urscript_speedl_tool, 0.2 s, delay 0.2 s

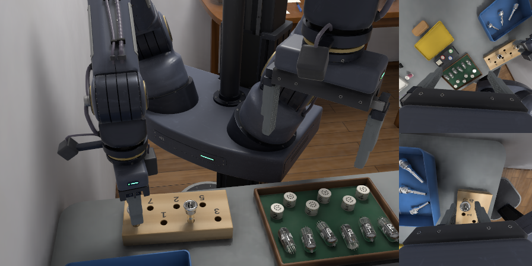R -116 530 502, 0 100 0, -28 0 96, 44. L 142 309 407, 0 100 0, -83 0 55, 110. Camera 605, 0 59 81, 100 0 0

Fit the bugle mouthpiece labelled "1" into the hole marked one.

speedl(in_tool([-0.151, -0.030, -0.056, 0.00, 0.00, 0.00]), a=5) # right
rq_move(153) # right
speedl(in_tool([0.000, 0.000, 0.000, 0.00, 0.00, 0.00]), a=5) # left
rq_move(0) # left
